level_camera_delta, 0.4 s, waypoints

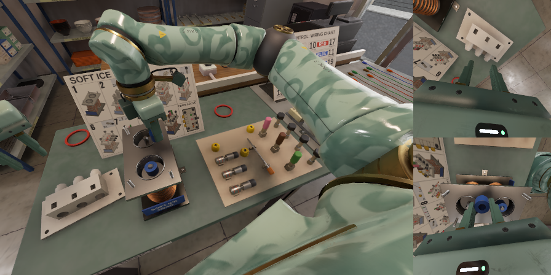R -135 308 279, 1 100 -1, 60 -1 -80, 31. L -408 306 199, 0 100 1, -63 1 -78, 37. Base. Camera 517, 0 76 65, 100 0 0

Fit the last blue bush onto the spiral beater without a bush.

R455500526501500501490 L500500500 B500500500
